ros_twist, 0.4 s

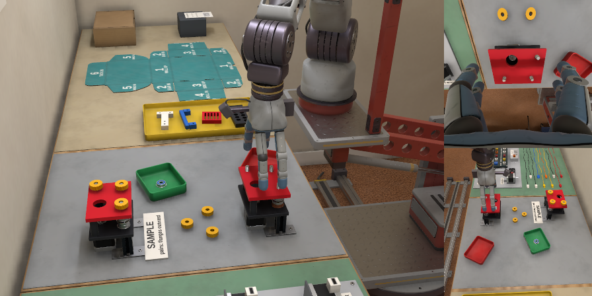R 611 496 943, 0 -1 -100, 0 -100 1, 126, tips 19 -74 147, 18 74 146, -18 74 146, -18 -74 147. Camera 839 1392 1502, -14 -86 -50, -99 16 0

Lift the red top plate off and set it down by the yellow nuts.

twist: {linear: {x: 0.000, y: 0.000, z: -0.037}, angular: {x: 0.00, y: 0.00, z: 0.00}}
gripper: {position: 0.126}
thumb: {thumb_x: 0.000, thumb_y: 0.008, thumb_z: 0.000}
index: {index_x: 0.000, index_y: -0.006, index_z: 0.000}
middle: {middle_x: 0.000, middle_y: -0.006, middle_z: 0.000}
ring: {ring_x: 0.000, ring_y: 0.007, ring_z: 0.000}
